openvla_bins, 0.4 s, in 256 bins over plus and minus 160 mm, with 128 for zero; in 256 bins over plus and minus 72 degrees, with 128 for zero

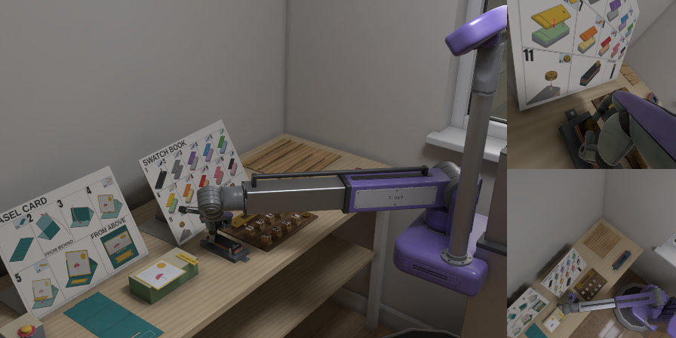R -123 217 2042, -1 89 45, 19 -44 88, 3, tips 17 31 104, 18 66 104, 7 32 73, -8 29 66, -17 31 58. Base. Camera 1135, 0 -90 -45

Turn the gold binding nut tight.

128 128 127 128 148 138 10 127 124 129 128 131 129 128 128 128 128 128 128 127 128 127 128 128 128
